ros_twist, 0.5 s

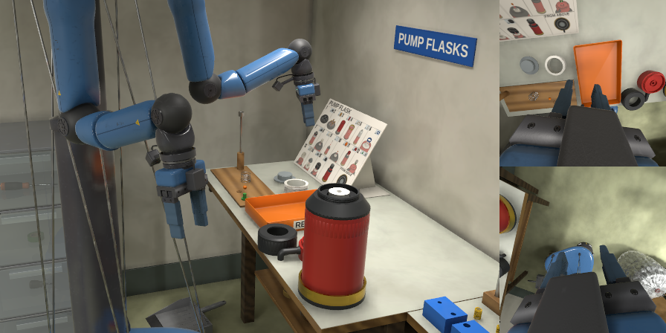R 412 -303 264, 17 -3 -99, -15 -99 0, 60. L 360 504 287, 16 8 -98, 49 -87 1, 36. Base. Camera 949 -1149 735, -41 85 -33, 90 44 2

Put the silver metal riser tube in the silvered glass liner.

right_twist: {linear: {x: 0.000, y: 0.000, z: 0.000}, angular: {x: 0.00, y: 0.00, z: 0.00}}
right_gripper: {position: 0.060}
left_twist: {linear: {x: -0.110, y: 0.207, z: -0.004}, angular: {x: 0.05, y: -0.07, z: 0.52}}
left_gripper: {position: 0.044}
cmd_vel: {linear: {x: 0.000, y: 0.000}, angular: {z: 0.000}}
